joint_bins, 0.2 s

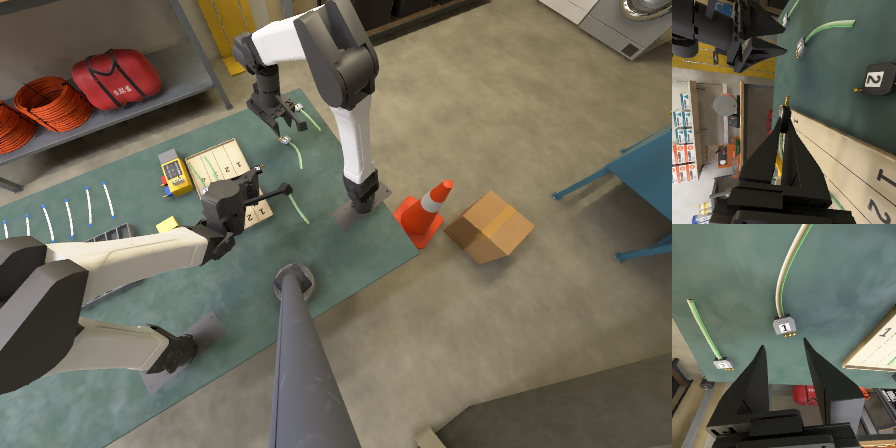R joints 5 14 102 50 89 -6, 404 -271 57, 23 5 -97, -19 98 0, 49. L joints 67 11 140 -36 125 104, 298 -103 93, 82 -47 -34, -29 17 -94, 9. Camera -118 -37 619, 27 -24 -93, -66 -75 0

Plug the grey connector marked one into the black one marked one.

128 128 133 121 128 123 168 128 128 128 128 128 128 0
